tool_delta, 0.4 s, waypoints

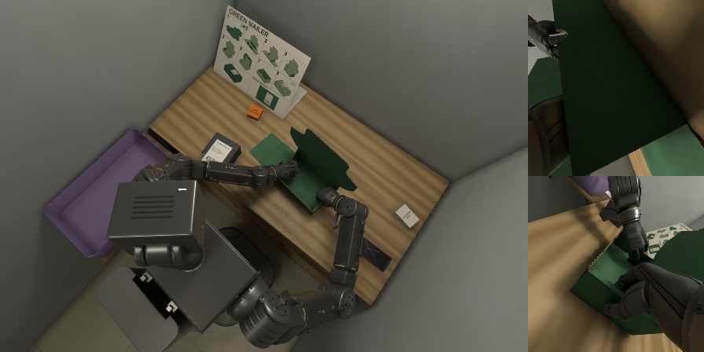R 236 1158 279, -1 100 5, -66 -4 75, 8, tips 12 24 105, 19 45 104, 5 44 104, -8 36 48, -19 35 45. L 124 1170 445, 28 55 79, -94 -2 34, 0, tips 11 -30 104, 19 -43 105, 5 -43 105, -8 -36 49, -18 -35 45. Base. Camera 1223, 1 95 32, 100 -1 0

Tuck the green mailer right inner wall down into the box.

R504500514499503501493t501511497i500500500m500500500r500499502l500500500 L500501501500500500499t502495498i500501500m500503499r500500499l500500500 B500500500
